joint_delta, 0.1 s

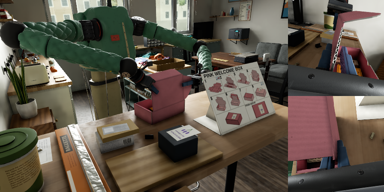R joints 98 61 -115 111 125 -37 119, 730 -226 178, 11 70 -71, 99 -9 6, 8. L joints 64 40 -86 95 -9 41 -110, 753 -35 172, -10 -99 0, -99 10 -7, 19. Torso joints 845. Base. Camera 1420 -914 526, -70 62 -36, 68 73 -5

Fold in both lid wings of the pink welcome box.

R500500500500500501502499 L499500500501500498500508 B500500500
